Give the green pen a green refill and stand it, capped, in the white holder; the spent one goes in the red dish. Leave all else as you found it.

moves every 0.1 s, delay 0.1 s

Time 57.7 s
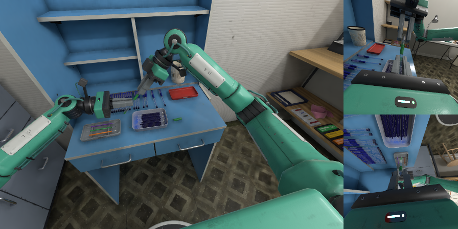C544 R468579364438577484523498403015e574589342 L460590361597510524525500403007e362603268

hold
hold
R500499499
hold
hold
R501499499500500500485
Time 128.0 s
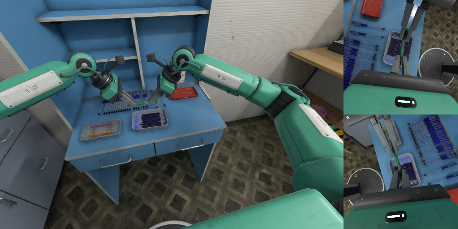C545 R477592365441581493489500599009e593577340 L461594361554583513525500403008e365561290

R498499499500486500500
R498499499501490500500
hold
hold
hold
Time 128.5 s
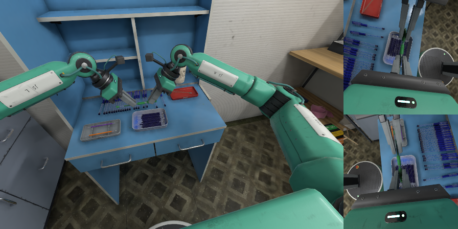C545 R476592365442580485475500597009e590577341 L461594360554583513524499403008e365561290

R498499499
R496499498
R494499497
R494499497
R495499498
R496499498
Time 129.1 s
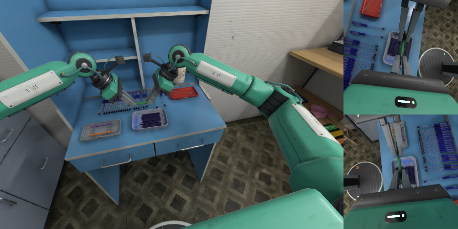C545 R474592365443581486475500597009e589577342 L461594360554583513524499403008e365561289

R496499498
R496499497
R496499497
R496498497
hold
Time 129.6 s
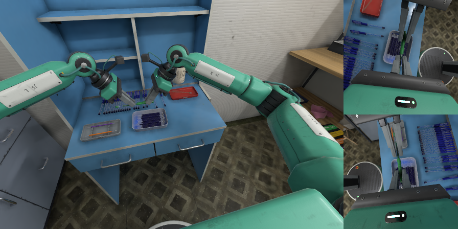C545 R473593365443581486475500597009e588577342 L460594360553584513525499403008e365561289

hold
R497499498
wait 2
R500499498
R502499499
R503499499
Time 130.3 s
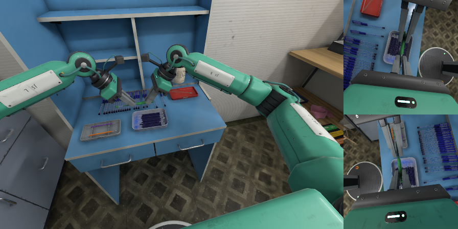C545 R473592365443581486475500597009e588577342 L461594360553584513524499403008e365561289

R503499499
hold
hold
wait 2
L500499499500500500522
hold
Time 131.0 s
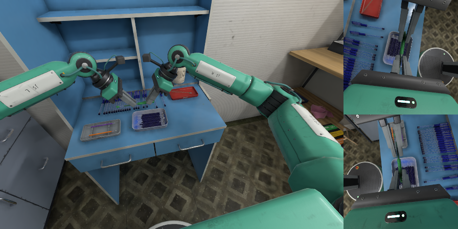C545 R474593365443581486475500597009e589577342 L461594360554583513524499403009e366561290

hold
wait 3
L500499499
L499497499
L498495499
L498492498
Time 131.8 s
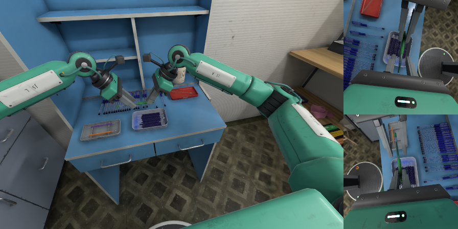C545 R474592365442580486475500597009e589577342 L461593360554583513524499403030e365561289

R501499500 L497491498
R503497503503498498500 L497490498
R507495508507496496500 L496489498
R511492513512493494500 L494487497
R515490518516490493500 L493485496
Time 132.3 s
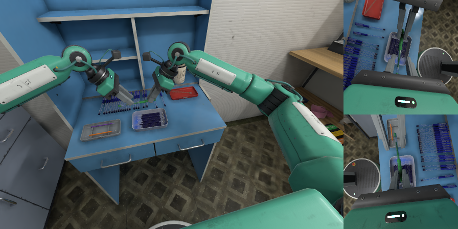C545 R477591368447584490470492595009e589574342 L459588360554583513524499403030e364559288

R518488522519488491500 L493486493
R521487525521486489500 L492487491
R522485527523486489500 L490490488
R521485527523486489500 L489492486
R520484527523486489500 L489493484
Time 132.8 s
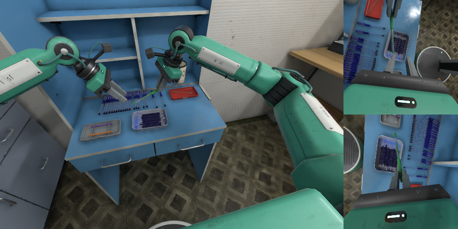C545 R486585380462592511447469579009e590566343 L454583356554583513524499403030e361557285

R521485527523486489500 L488493483
R521484527523486489500 L487493482
R520484527523486489500 L487493481
R520483528523485489500 L487493481
R520482527523485489500 L487493481e489495483
